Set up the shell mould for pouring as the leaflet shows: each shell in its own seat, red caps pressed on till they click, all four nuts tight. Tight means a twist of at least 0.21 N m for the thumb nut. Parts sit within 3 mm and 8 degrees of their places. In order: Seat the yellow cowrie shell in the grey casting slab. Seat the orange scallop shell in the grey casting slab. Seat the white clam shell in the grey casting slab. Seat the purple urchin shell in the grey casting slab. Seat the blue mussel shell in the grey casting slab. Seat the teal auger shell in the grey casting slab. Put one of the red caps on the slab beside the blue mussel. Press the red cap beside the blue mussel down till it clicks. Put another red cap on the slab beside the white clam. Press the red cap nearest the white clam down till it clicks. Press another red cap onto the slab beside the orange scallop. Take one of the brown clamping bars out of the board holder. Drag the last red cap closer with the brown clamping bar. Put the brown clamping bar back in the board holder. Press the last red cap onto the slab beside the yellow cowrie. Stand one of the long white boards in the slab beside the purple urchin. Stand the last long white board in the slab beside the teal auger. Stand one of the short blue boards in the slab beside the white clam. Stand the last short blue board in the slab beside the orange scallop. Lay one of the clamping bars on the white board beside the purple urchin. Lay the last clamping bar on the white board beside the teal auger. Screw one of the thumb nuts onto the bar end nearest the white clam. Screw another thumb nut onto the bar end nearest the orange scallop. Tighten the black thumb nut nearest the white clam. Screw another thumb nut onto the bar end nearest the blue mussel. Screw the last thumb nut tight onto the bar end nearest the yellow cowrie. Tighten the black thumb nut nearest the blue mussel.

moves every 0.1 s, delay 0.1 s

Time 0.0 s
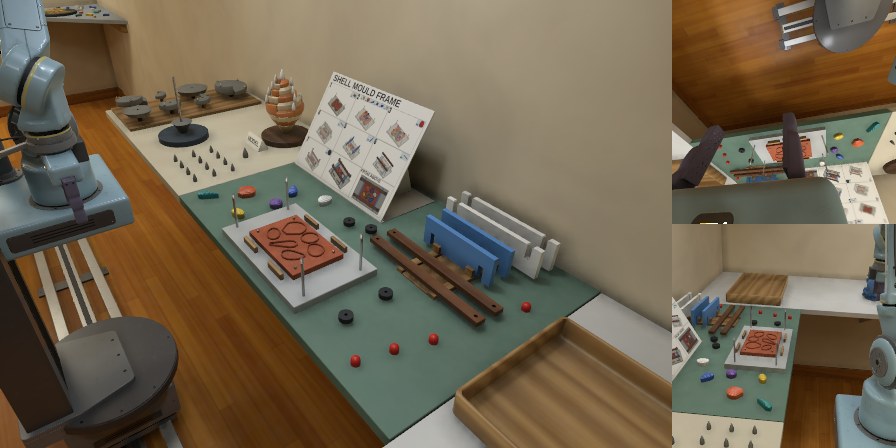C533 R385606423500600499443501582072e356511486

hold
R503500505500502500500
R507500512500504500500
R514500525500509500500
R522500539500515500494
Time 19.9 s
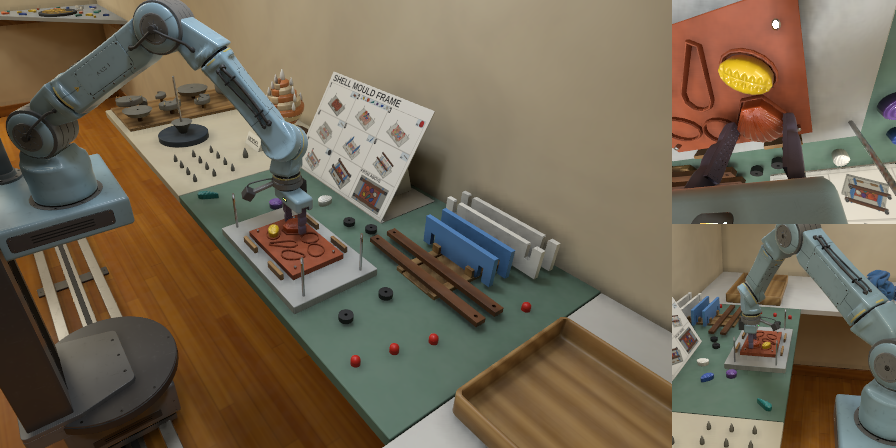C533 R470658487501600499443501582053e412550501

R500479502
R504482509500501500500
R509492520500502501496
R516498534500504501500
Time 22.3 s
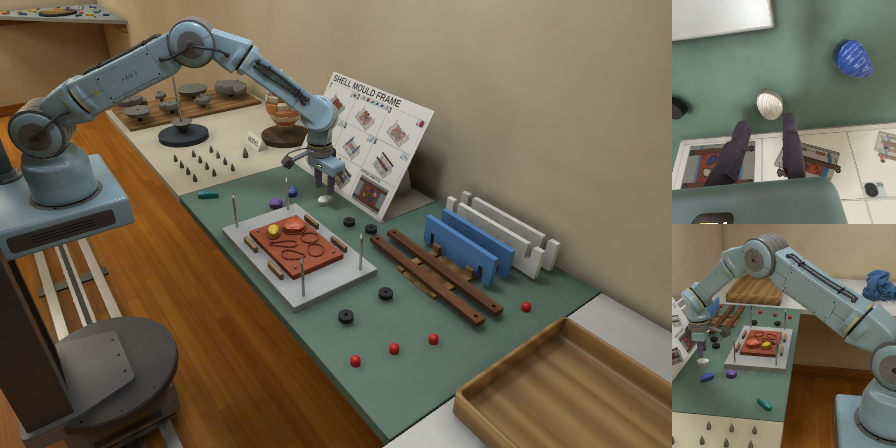C533 R487659530500600500433500574038e419563524

R500514501500500500462
R500506501
R500502500
hold
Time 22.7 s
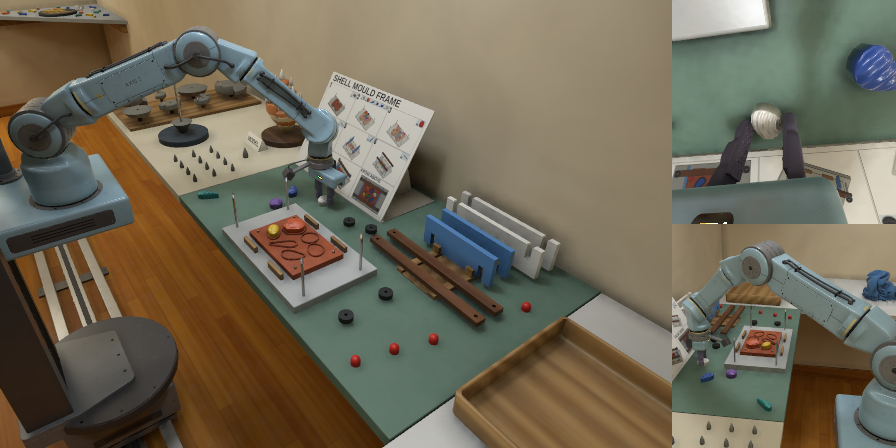C533 R487666530500600500433500574032e421567524

hold
hold
hold
hold
R500493500
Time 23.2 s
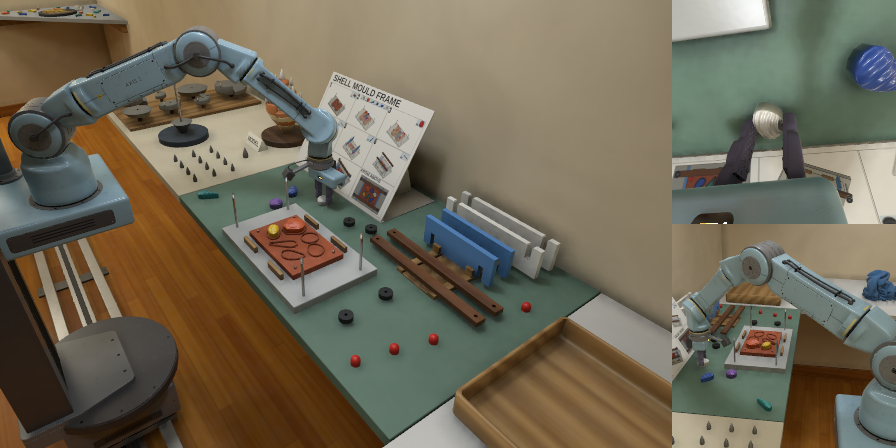C533 R487666530500600500433500574030e421567524

R500484498500502500500
R500472491500508500500
R501466482500515500500
R501474469500525500500
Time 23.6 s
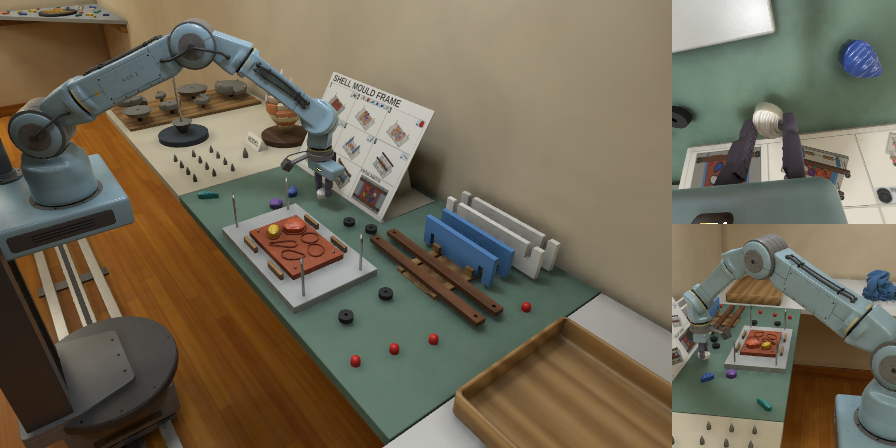C533 R487657527500600500440500580030e419563524

R502486460500534500500
R503494454500539501500
R502498453500540501500
R502501453500541500500
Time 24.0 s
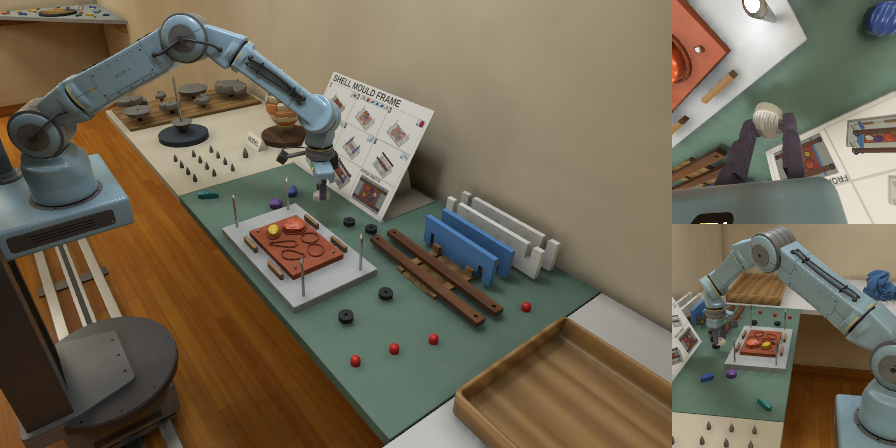C533 R488651510500600501487499599030e417559518

R502501452499541500500
R502500452499540501500
R503501452500541501500
R502501453500541500500
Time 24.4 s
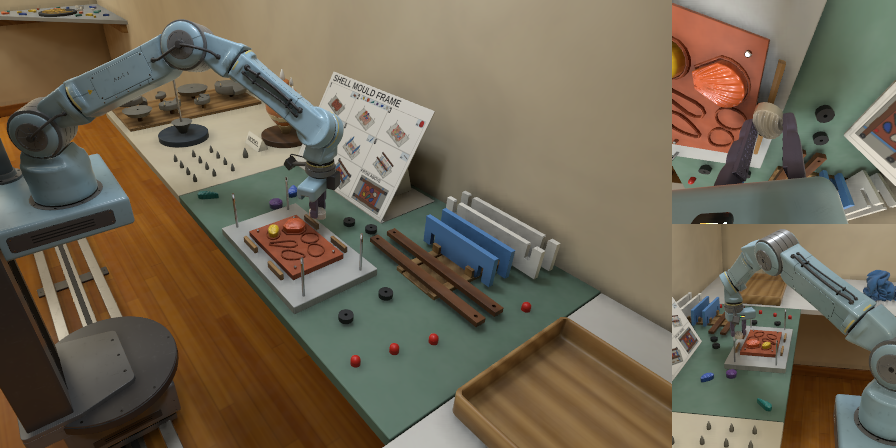C533 R489651489500600500547500588030e419562512

R502500452499541500500e507516485
R502500455500538500500
R502501459500534500500
R501500469500526500500
